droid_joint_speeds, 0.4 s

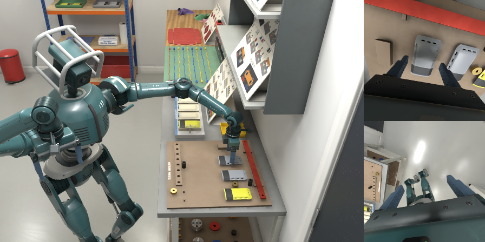R joints 150 58 -111 100 -53 115 -118, 348 -305 402, 0 1 -100, -30 -95 -1, 110. L joints 94 49 -111 55 -77 77 43, 561 445 55, 0 0 -100, 62 -78 0, 79. Torso joints 394. Base. Camera 1092 -704 1094, -48 67 -56, 81 59 1

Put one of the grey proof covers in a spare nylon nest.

[0.00, 0.00, 0.00, 0.00, 0.00, 0.00, 0.00, 0.00, -0.12, -0.02, 0.00, -0.04, 0.00, -0.11, -0.02, 0.28, 0.000, 0.000, 0.000, 0.000]
